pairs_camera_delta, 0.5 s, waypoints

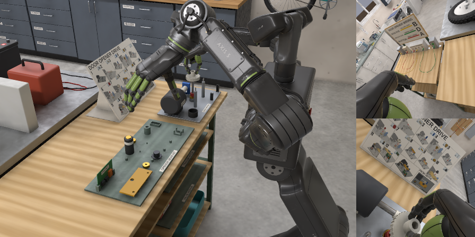R 73 -232 1886, 1 86 51, -92 -18 33, 17, tips 14 30 124, 24 62 125, 6 63 126, -10 43 56, -22 42 51. L -59 -46 924, 1 86 50, 95 -16 25, 96, tips 15 12 123, 21 -106 124, 4 -106 125, -13 -107 122, -28 -104 102. Base. Camera 939, -1 -86 -51

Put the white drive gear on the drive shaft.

R: position x=+0 y=+9 z=+5 grip=-15 thumb thumb_x=+1 thumb_y=+22 thumb_z=-7 index index_x=-2 index_y=-11 index_z=-3 middle middle_x=+0 middle_y=-11 middle_z=-5 ring ring_x=+0 ring_y=-1 ring_z=+0 little little_x=+1 little_y=-1 little_z=+1 | base forward=+0 left=+0 turn_left=+0.0
